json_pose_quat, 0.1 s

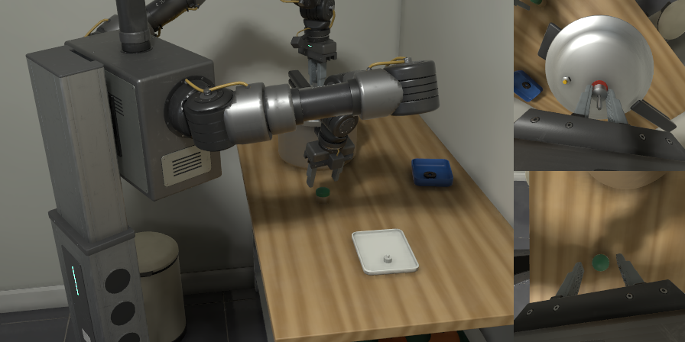R 433 -169 886, 8 33 -94, 97 -24 0, 60. L 600 41 1044, 0 0 -100, 6 100 0, 25. Base. Camera -587 -1302 1702, 52 72 -46, 80 -60 -4
{"right": {"position": [0.433, -0.169, 0.886], "rotation": [0.107, -0.776, -0.606, -0.137], "gripper": 0.060}, "left": {"position": [0.600, 0.041, 1.044], "rotation": [0.001, -0.030, -1.000, 0.001], "gripper": 0.025}, "base": [0.000, 0.000, 0.000]}

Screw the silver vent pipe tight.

{"left": {"position": [0.600, 0.041, 1.041], "rotation": [0.000, -0.030, -1.000, 0.001], "gripper": 0.000}}
